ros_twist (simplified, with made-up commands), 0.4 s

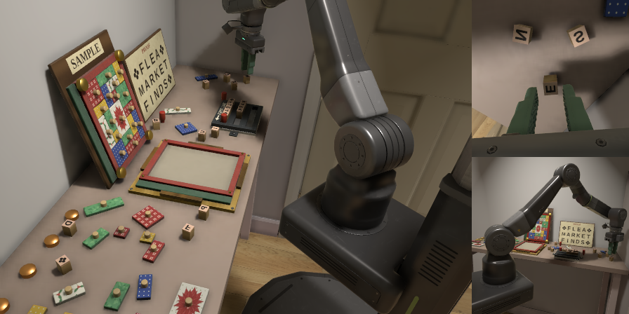R 659 -218 54, 0 0 -100, 98 -19 0, 27. Camera -216 677 575, 57 -58 -58, -67 -74 7

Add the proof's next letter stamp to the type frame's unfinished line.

twist: {linear: {x: 0.001, y: 0.002, z: -0.043}, angular: {x: 0.00, y: 0.00, z: 0.00}}
gripper: {position: 0.027}
